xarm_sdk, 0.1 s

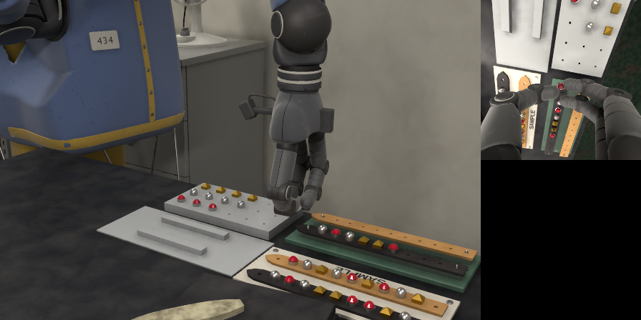R 814 -179 50, -1 0 -100, -31 95 0, 3, tips 0 -15 159, 15 13 160, -15 9 159. Base. Camera 1312 -801 396, -66 68 -32, 72 70 0
arm.set_servo_cartesian([813.7, -178.7, 49.5, -179.9, -0.4, -161.9])
arm.set_gripper_position(19)
arm.move_thumb(0.0, -14.7, 158.9)
arm.move_index(15.2, 13.4, 160.3)
arm.move_middle(-15.2, 8.9, 159.4)
base.move(0.0, 0.0, 0.0)

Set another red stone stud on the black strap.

arm.set_servo_cartesian([860.9, -168.0, 49.0, -179.8, 0.2, -164.9])
arm.set_gripper_position(0)
arm.move_thumb(0.0, -12.9, 158.1)
arm.move_index(15.2, 10.6, 159.1)
arm.move_middle(-15.2, 8.8, 159.5)
